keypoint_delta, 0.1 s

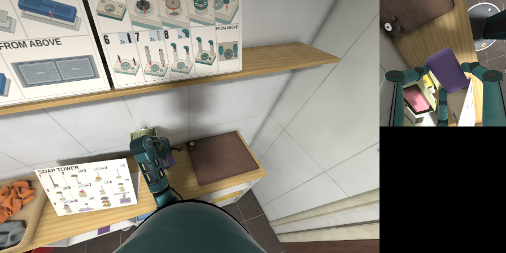R -132 647 340, 1 100 3, -58 3 -81, 69, tips 0 -40 151, 43 25 152, -33 19 152. Base. Head 1 49. Camera 1683, 0 75 66, 100 0 0

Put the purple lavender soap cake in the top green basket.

R482450510489493511525503524t500507498i481489496m513493496 B500500500 E501500
